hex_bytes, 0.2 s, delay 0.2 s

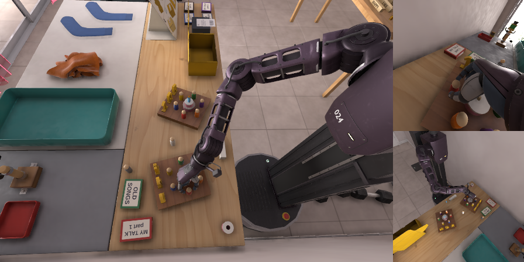R 2 712 136, 12 91 -40, -96 1 -28, 18, tips 13 18 104, 13 60 105, 6 36 57, -8 35 50, -18 34 45. Camera 775, 4 88 47, 100 -4 0

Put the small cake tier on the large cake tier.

8DF78A8748A66DE5E38E68008008008008008008008008008017F480A800800800
